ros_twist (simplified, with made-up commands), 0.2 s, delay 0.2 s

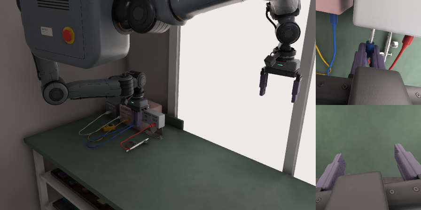R 359 -536 366, 0 0 -100, 0 -100 0, 94. L 391 83 80, 0 0 -100, -18 -98 0, 12. Base. Camera -787 -846 784, 76 53 -38, 57 -82 1

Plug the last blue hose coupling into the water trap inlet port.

right_twist: {linear: {x: 0.000, y: 0.000, z: 0.000}, angular: {x: 0.00, y: 0.00, z: 0.00}}
right_gripper: {position: 0.094}
left_twist: {linear: {x: 0.023, y: -0.004, z: 0.001}, angular: {x: 0.00, y: 0.00, z: 0.00}}
left_gripper: {position: 0.000}
cmd_vel: {linear: {x: 0.000, y: 0.000}, angular: {z: 0.00}}
